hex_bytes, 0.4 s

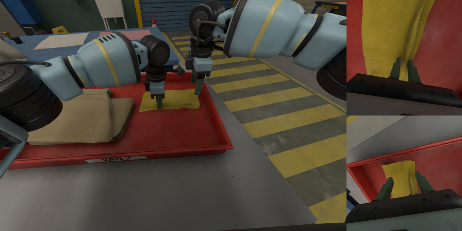R 86 278 403, 1 100 5, 8 5 -100, 60. L -56 352 383, -1 100 1, 7 1 -100, 19. Base. Head -3 48. Camera 373, 0 74 67, 100 0 0

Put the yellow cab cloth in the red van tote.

800800800800800800746801822800800800800DE3800800800800800
